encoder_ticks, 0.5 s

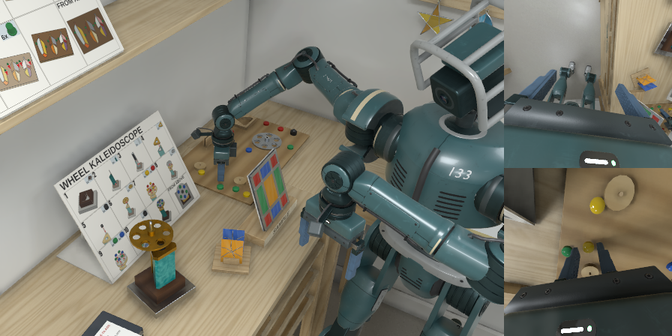R joints 83 116 -119 88 96 -55 13, 130 -659 35, 0 0 -100, -70 -72 0, 33. L joints 103 8 -81 87 -77 102 -99, 415 -31 339, 0 0 -100, 0 -100 0, 110. Torso joints 454. Base. Camera 1119 415 1145, -58 -55 -60, -72 69 6
2991,3370,694,3045,3138,1426,2193,33,3221,2145,1131,3041,1168,3204,923,110,454,0,0,2048

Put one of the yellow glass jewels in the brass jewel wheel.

2997,3356,664,3031,3146,1450,2190,33,3221,2145,1130,3041,1168,3204,923,110,454,0,0,2048
